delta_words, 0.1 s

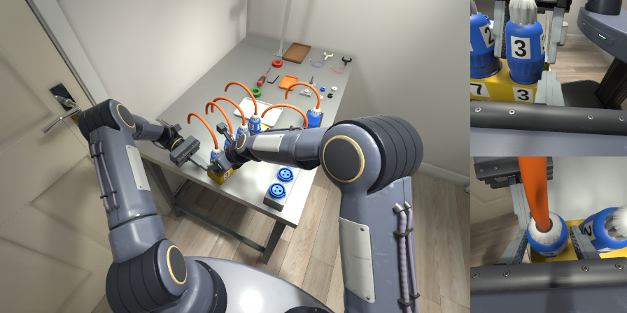R -59 609 461, -48 79 39, 63 0 77, 63. L -104 632 451, 79 24 -56, -58 0 -81, 0. Camera 697, 0 79 62, 100 0 0

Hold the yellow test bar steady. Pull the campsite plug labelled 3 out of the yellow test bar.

R left 1 down 3 away 2 tipaway 0 close 40 L left 1 down 7 tipaway 0
